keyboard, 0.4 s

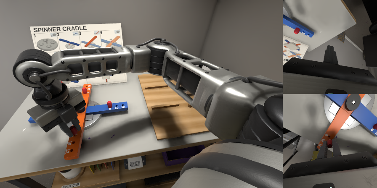R -208 332 225, 0 100 0, 57 0 82, 17. L -429 272 175, -37 81 45, -76 0 -64, 0. Base. Head -40 40. Camera 405, 0 64 76, 100 0 0

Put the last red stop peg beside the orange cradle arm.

R> a7 f4 w5 l1 x17
